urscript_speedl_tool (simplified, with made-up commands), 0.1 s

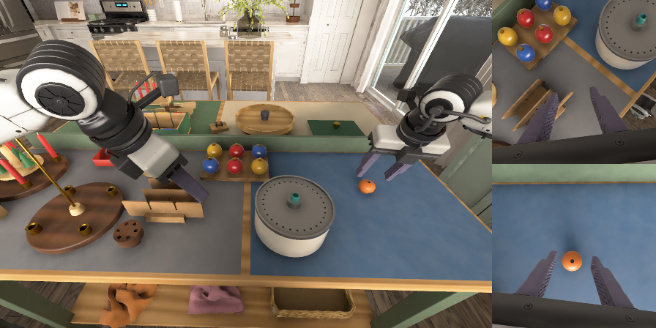R 349 375 409, 7 94 33, 98 -1 -20, 62. L -113 306 292, 27 92 30, 75 0 -67, 56. Base. Head 0 40. Camera 444, 0 64 77, 100 0 0

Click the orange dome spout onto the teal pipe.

right: speedl(in_tool([-0.014, 0.001, 0.039, 0.00, 0.00, 0.00]), a=5)
right: rq_move(132)
left: speedl(in_tool([0.000, 0.000, 0.000, 0.00, 0.00, 0.00]), a=5)
left: rq_move(142)
set_base([0.000, 0.000, 0.00])
set_head([0.00, 0.00])
